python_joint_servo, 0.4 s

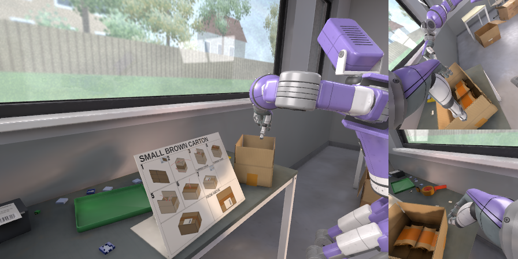R joints 142 79 -116 122 86 -40 56, 483 -207 256, -3 53 -85, 100 1 -3, 0, tips 15 41 124, 21 51 126, 4 50 125, -12 51 122. L joints 131 55 -101 122 117 -44 -35, 405 47 257, 5 -14 -99, 1 99 -14, 96, tips 15 12 123, 21 -106 124, 4 -106 125, -12 -107 121. Torso joints 406. Base. Camera 237 1036 477, 46 -86 -22, -88 -48 2
right.servo_j([2.470, 1.385, -2.024, 2.135, 1.505, -0.690, 0.971])
right.gripper.move(0.000)
right.move_thumb(0.015, 0.041, 0.124)
right.move_index(0.021, 0.051, 0.126)
right.move_middle(0.004, 0.050, 0.125)
right.move_ring(-0.012, 0.051, 0.122)
left.servo_j([2.285, 0.952, -1.770, 2.131, 2.040, -0.767, -0.607])
left.gripper.move(0.096)
left.move_thumb(0.015, 0.012, 0.123)
left.move_index(0.021, -0.106, 0.124)
left.move_middle(0.004, -0.106, 0.125)
left.move_ring(-0.012, -0.107, 0.121)
torso.move(0.406)
base.move(0.000, 0.000, 0.000)

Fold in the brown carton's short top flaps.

right.servo_j([2.471, 1.384, -2.024, 2.137, 1.501, -0.690, 0.976])
right.move_thumb(0.015, 0.045, 0.124)
right.move_index(0.020, 0.048, 0.125)
right.move_middle(0.004, 0.049, 0.124)
left.servo_j([2.284, 0.954, -1.770, 2.131, 2.042, -0.769, -0.610])
left.move_thumb(0.015, 0.013, 0.123)
left.move_middle(0.004, -0.107, 0.125)
left.move_ring(-0.013, -0.108, 0.121)
base.move(0.003, -0.043, 0.106)
